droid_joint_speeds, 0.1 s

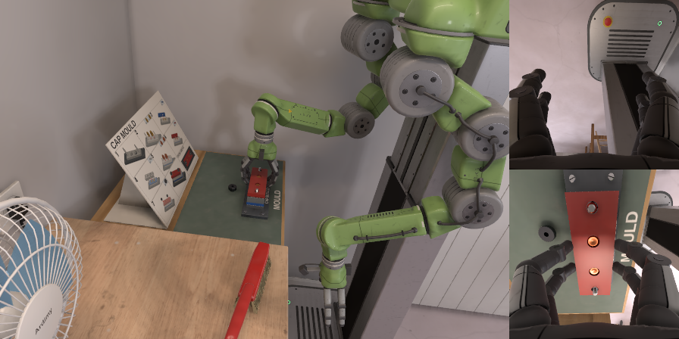R joints -17 -49 68 85 132 131 -29, 337 -119 875, 0 0 -100, -100 4 0, 53, tips 18 -35 147, 18 34 147, -18 34 147, -18 -35 146. L joints -8 -65 37 92 155 88 -108, 98 190 695, -17 0 -99, 0 -100 0, 126, tips 18 74 147, 18 -74 147, -18 -74 147, -18 74 147. Torso joints 758. Base. Camera 368 857 1520, -1 -85 -53, -99 -5 10

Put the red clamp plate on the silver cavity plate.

[-0.02, -0.02, 0.00, 0.03, -0.01, 0.02, 0.01, 0.57, 0.000, 0.000, 0.000, 0.000, 0.017, 0.004, 0.000, 0.018, 0.003, 0.000, 0.000, 0.000, 0.00, 0.00, 0.00, 0.00, 0.00, 0.00, 0.00, 0.00, 0.000, 0.000, 0.000, 0.000, 0.000, 0.000, 0.000, 0.000, 0.000, 0.000, 0.000, 0.000, 0.000, 0.000, 0.000, 0.00]
